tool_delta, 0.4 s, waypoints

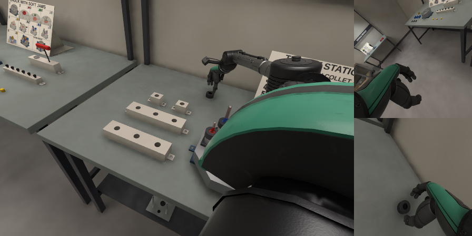R 215 448 765, 1 100 -1, -10 1 99, 56, tips 15 11 124, 24 82 125, 7 82 126, -10 40 66, -22 39 59. L -576 219 -143, 0 100 -2, 79 -1 -62, 43, tips 15 -17 125, 24 -76 125, 6 -76 125, -10 -41 66, -22 -39 59. Base. Head -51 38. Camera 511, 5 66 75, 100 -8 0

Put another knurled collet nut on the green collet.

R502502541500500500501t500500500i500501500m500501500r500500500l500500500 L500500500t500500500m500500500r500500500l501500500
